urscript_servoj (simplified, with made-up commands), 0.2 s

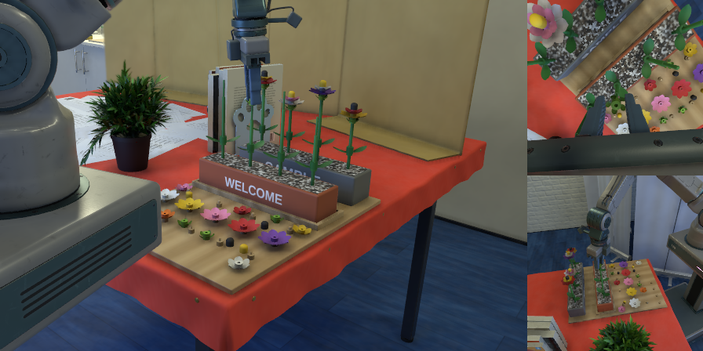R joints -138 -50 -122 97 -54 59 87, 609 -51 223, 8 -6 -100, -79 -62 -3, 25. Torso joints 563. Base. Camera -351 -485 442, 86 37 -34, 40 -91 4
servoj([-2.4058, -0.8675, -2.1361, 1.6986, -0.9356, 1.0280, 1.5104])
rq_move(196)
set_torso([0.563])
set_base([0.000, 0.000, 0.0000])

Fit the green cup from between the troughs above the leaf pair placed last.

servoj([-2.4243, -0.9052, -2.1720, 1.7126, -0.9789, 0.9841, 1.5414])
rq_move(202)
set_base([0.000, 0.000, 0.0001])
